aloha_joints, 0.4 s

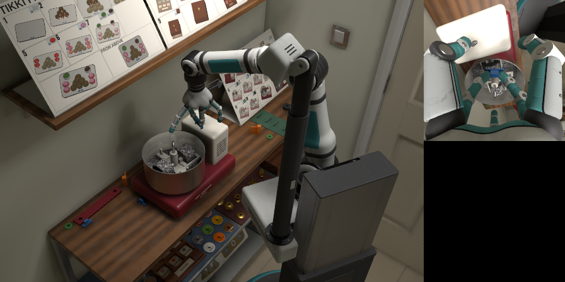R joints -35 8 104 -3 69 -103, 455 257 1147, 1 -6 -100, -76 65 -5, 122, tips 0 -74 147, 70 -23 147, 10 11 149, -69 95 129, -14 -6 149. Torso joints 701. Base. Camera -821 722 2286, 68 -28 -68, -37 -93 0
[-0.604, 0.133, 1.820, -0.059, 1.210, -1.803, 0.77, 0.000, -0.074, 0.147, 0.070, -0.023, 0.147, 0.010, 0.011, 0.149, -0.069, 0.095, 0.129, -0.014, -0.006, 0.149, 0.701, 0.000, 0.000, 0.000]

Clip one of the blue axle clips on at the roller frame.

[-0.747, 0.245, 1.740, -0.057, 1.172, -1.892, 0.68, 0.000, -0.073, 0.147, 0.070, -0.023, 0.147, 0.002, 0.004, 0.144, -0.069, 0.095, 0.129, -0.004, 0.000, 0.144, 0.701, 0.000, 0.000, 0.000]
